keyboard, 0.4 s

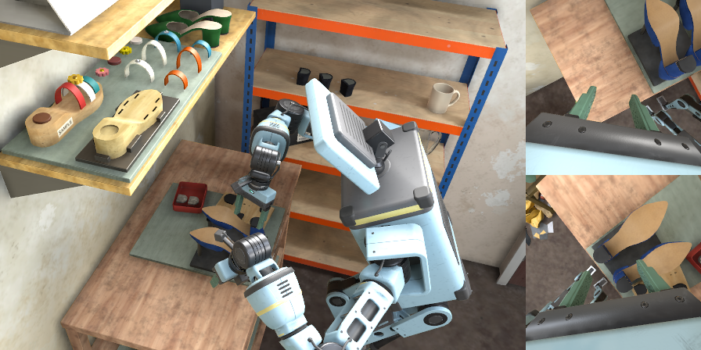R 25 1070 1024, -17 97 -17, -79 -2 62, 80. L -35 1080 802, -32 91 27, 81 10 58, 60. Base. Camera 1283, 4 66 75, 100 -6 0

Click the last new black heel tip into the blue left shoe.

R> a3 r28 w24 k6 e13 j5
